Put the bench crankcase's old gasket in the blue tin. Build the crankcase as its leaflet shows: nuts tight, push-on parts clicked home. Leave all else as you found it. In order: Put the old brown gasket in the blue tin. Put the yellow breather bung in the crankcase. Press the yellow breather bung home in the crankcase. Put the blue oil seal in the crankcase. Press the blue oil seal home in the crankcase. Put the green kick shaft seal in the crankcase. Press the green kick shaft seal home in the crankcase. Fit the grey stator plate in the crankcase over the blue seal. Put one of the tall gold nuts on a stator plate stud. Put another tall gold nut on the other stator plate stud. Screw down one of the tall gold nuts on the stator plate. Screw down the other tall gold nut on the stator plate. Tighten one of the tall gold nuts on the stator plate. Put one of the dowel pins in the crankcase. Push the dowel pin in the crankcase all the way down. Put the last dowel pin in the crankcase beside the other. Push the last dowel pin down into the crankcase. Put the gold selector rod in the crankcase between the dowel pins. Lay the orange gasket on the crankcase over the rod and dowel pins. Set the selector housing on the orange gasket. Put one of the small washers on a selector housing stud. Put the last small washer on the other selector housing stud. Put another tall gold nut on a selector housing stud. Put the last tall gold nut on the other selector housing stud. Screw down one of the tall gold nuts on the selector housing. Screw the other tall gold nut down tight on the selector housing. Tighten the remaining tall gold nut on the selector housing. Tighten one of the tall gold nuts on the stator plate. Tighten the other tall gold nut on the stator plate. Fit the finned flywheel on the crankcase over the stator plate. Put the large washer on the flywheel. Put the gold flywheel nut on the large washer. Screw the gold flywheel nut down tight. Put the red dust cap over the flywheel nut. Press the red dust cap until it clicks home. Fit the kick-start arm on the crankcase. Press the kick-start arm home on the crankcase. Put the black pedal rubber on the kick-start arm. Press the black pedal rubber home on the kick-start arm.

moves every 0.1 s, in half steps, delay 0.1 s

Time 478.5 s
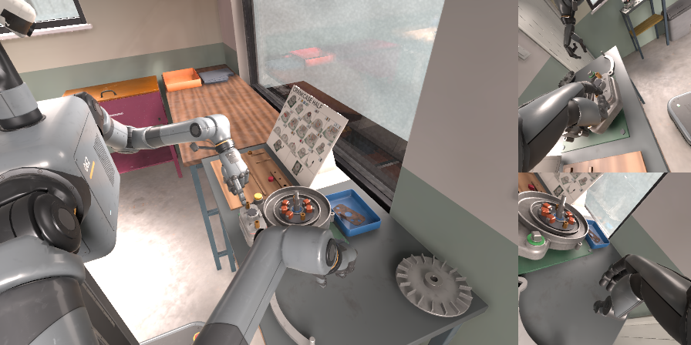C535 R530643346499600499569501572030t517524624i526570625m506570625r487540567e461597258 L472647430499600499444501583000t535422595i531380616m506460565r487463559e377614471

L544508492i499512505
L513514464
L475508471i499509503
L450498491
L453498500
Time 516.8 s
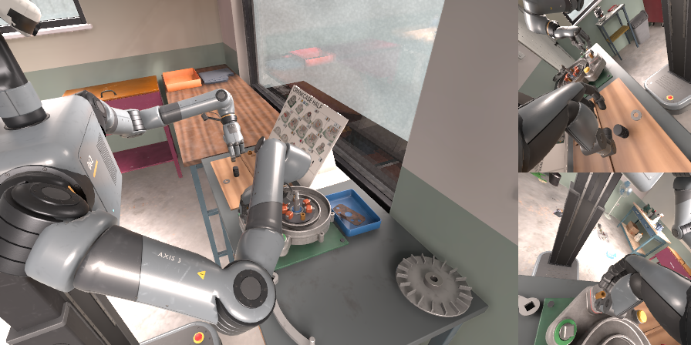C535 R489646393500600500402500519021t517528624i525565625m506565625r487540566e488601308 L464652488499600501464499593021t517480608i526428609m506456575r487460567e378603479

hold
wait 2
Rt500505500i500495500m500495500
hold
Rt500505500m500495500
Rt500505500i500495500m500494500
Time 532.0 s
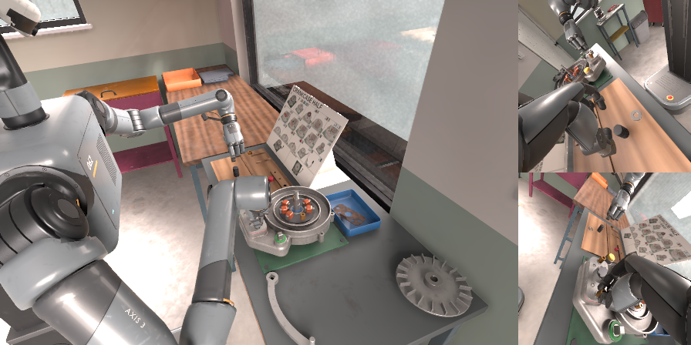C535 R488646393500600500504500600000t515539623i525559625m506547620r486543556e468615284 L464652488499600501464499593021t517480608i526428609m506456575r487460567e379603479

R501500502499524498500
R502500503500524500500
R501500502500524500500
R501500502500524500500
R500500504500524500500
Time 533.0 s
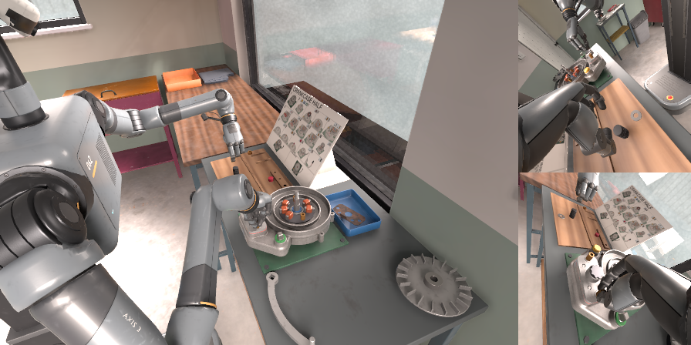C535 R488646393500600500545500589000t518539623i525559625m506546620r486543556e461623287 L464652488499600501464499593021t517480608i526428609m506456575r487460567e379602479

R502500503500514500500
R507500503t508533482m500498499
hold
hold
Rt505526488i499483493m500499499
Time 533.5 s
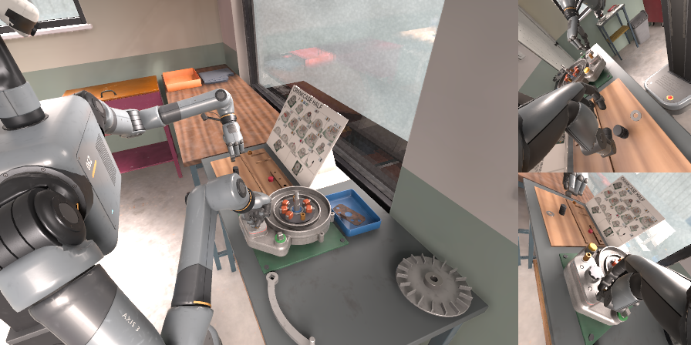C535 R488646393500600500552500585000t519541623i524558625m506542617r486543556e459624287 L464652488499600501464499593021t517480608i526428609m506456575r487460567e378603479

R507498503t502509497i499494498
R507496503t500499500i500501500m500501500
Rt500499500i500501500m500502500
R506496501t500499500i500502500m500503501
R504494500t500500499i500502500m500503501
R503494501t500497499i501505499m500509502r500499502
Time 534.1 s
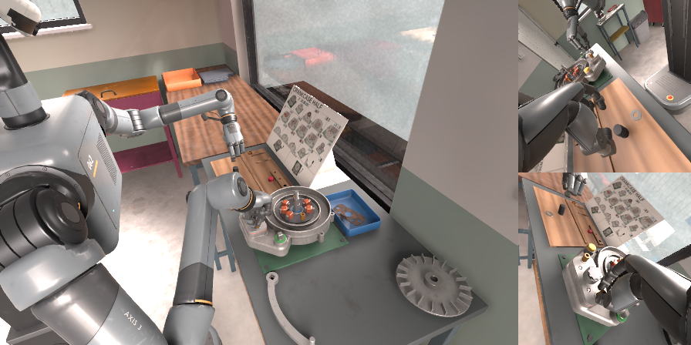C535 R488645393500600500553500585000t519536624i525561625m506544617r486543556e460624288 L464652489499600501464499593021t517480608i526428609m506456575r487460567e378603479

R500494500t499492499i501508499m500515505r500499505
R500490500500496500500t498491499m500516505r500499505
R500486500500494500500t498494500i500502500m500513505r500499505
R500484500500494500500t499498501i500498500m500508503r500499505
R499484498r500499505
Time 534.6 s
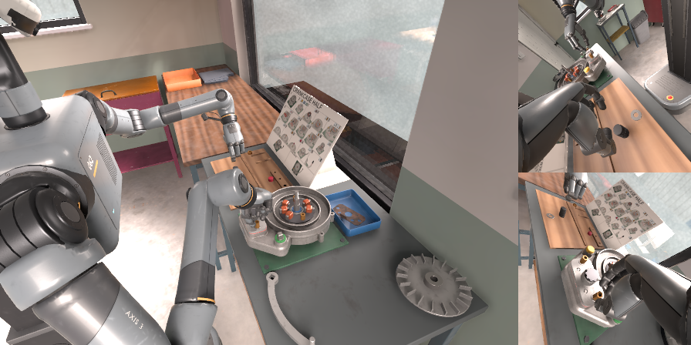C535 R489642393501600500550500587021t517527623i525567624m506563624r487541563e461623288 L464652489499600501464499593021t517480608i526428609m506456575r487460567e379603479

R500488500
R500492500t500501500
Rm500501500
R500498500
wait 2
R500500500500496500500
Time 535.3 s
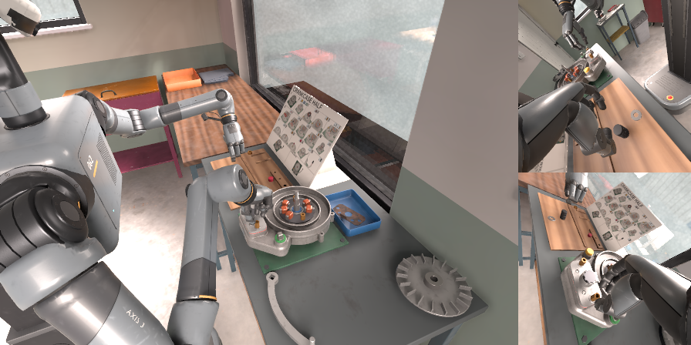C535 R489640393500600500549500587020t517528624i525565624m506565624r487541566e462622288 L464652488499600501464499593021t517480608i526428609m506456575r487460567e379603479

R500500500500490500500
R500500500500484500500
R500502500500480500500
R502502499498474501500
R502502499498468501500
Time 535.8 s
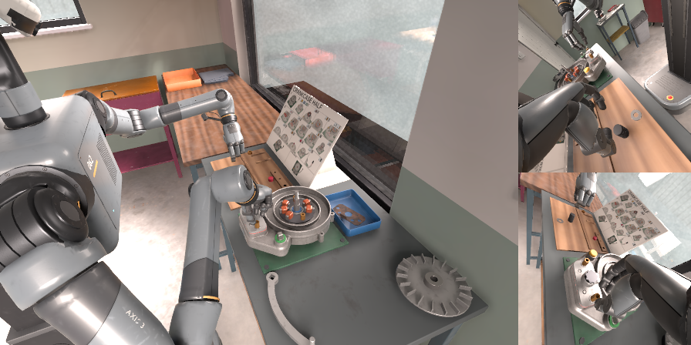C535 R488640393501600500537500593020t517528624i525565624m506565624r487541566e465620287 L464652488499600501464499593021t517480608i526428609m506456575r487460567e379603479

R500502500500464500500
R499502498501464502500
R500502500501464502500
R502502499500464500500
R500500500500464500500
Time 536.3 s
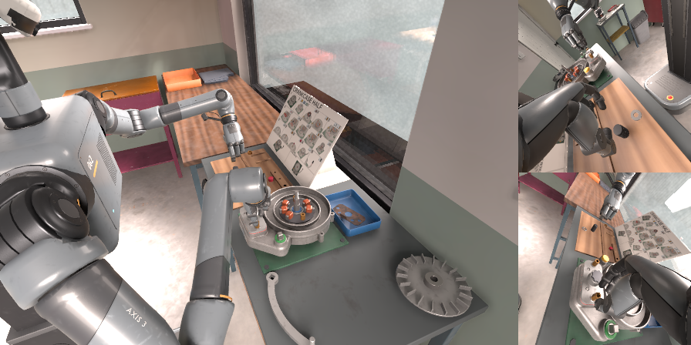C535 R489641393501600500504500600020t517528624i525565624m506565624r487541566e470614285 L464652488499600501464499593021t517480608i526428609m506456575r487460567e378603479

R500500500498464501500
R500502500498466501500
R500502500500466500500
R500502500501464502500
R500502500499464503500
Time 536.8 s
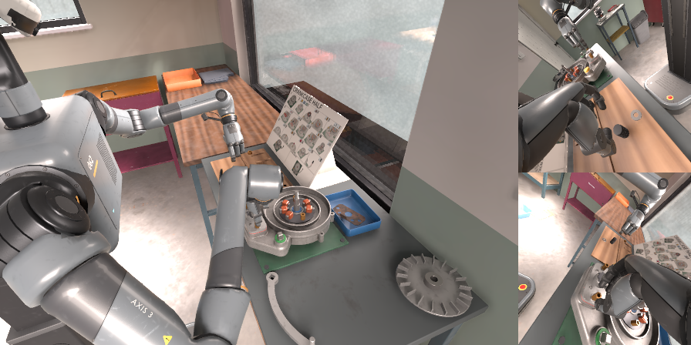C535 R489642393501600499470501595020t517528624i525565624m506565624r487541566e476610287 L464652489499600501464499593021t517480608i526428609m506456575r487460567e378603479

R500500500498464501500
R500500500500464500500
R500502500500464500500
R500502500498466501500
R500502500498470501500
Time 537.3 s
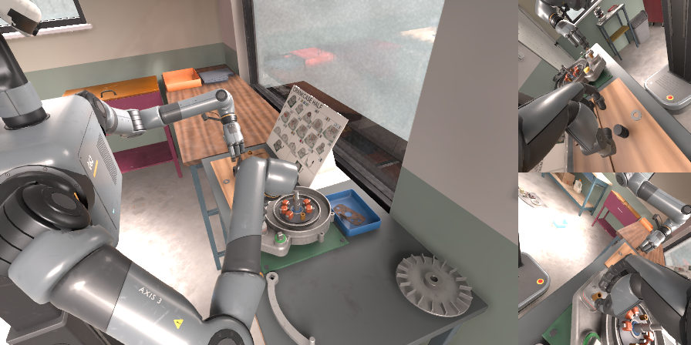C535 R489642393501600499439501579020t517528624i525565624m506565624r487541566e481607293 L464652488499600501464499593021t517480608i526428609m506456575r487460567e378602479

R500504500500476500500
R501510497500484500500
R501516497500490500500
R500520500
R500518500
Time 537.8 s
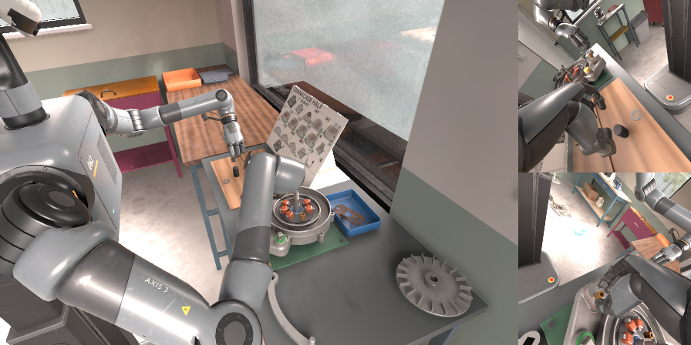C535 R489645393501600499426501567020t517528624i525565624m506565624r487541566e482606296 L464652488499600501464499593021t517480608i526428609m506456575r487460567e378602479

R500514500m500501501
R502514499497500499500
Rm500502502
Rm500503502
Rt500503500i500499500m500501502
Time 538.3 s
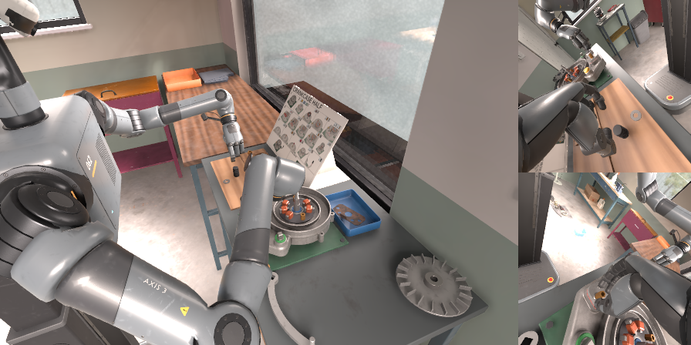C535 R488645393501600501426500567019t517528623i525565624m506563624r487541566e482607296 L464652488499600501464499593021t517480608i526428609m506456575r487460567e379603479

Rt500505500i500496500m500497501
hold
Rt500504500i500496500m500496500
Rt500504500i500496500m500496500
Rt500499500i500496500m500496500
Rt500499500i500496501m500496501
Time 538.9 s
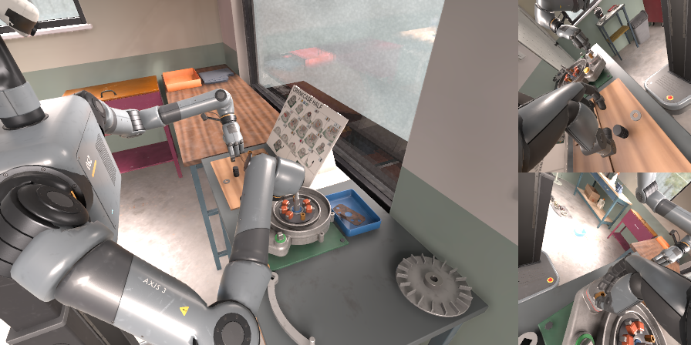C535 R488645393501600501426500567009t517533624i525560624m506558624r487541566e482607296 L464652488499600501464499593021t517480608i526428609m506456575r487460567e378603479

Ri500496500m500503501
Rt500507498i500498499m500499499
Rt502521493i499491496m500493496r500500498
Rt504533485i499485493m500487494r500500497
Rt505535482i499483492m500485492
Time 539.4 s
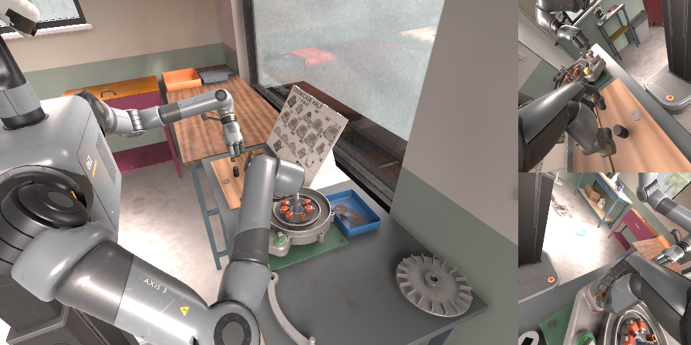C535 R488646393501600500425500567004t517536623i524557624m506557623r487541565e482607296 L464652488499600501464499593021t517480608i526428609m506456575r487460567e379603479

Rt504534483i499483492m500483491r500500497
Rt504533483r500500497
Rm500484491
Rm500483491r500500497
hold
R502508499496504500500
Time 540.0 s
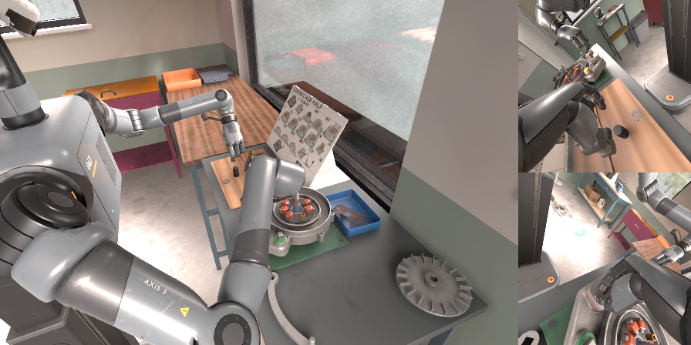C535 R488646393501600501426500567003t517537623i524556624m506557623r487541560e482607296 L464652488499600501464499593021t517480608i526428609m506456575r487460567e379602479

R500508500497512499500r500501498
R500508500497522499500
R503508501497528499500
R503508501496530500500m500484491r500501498
R503508501496530500500
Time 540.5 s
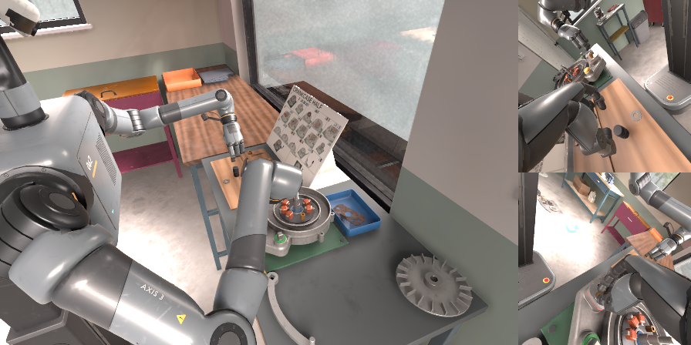C535 R488646393500600501437500578002t516537623i524555623m506557624r487542558e479608292 L464652488499600501464499593021t517480608i526428609m506456575r487460567e379603479

R503508501497530499500
R503508501497530499500i499486493m500483490r500501500
R503508501497530499500
R503508501496530498500t508533483i499487494m500480489
R501506502497526499500
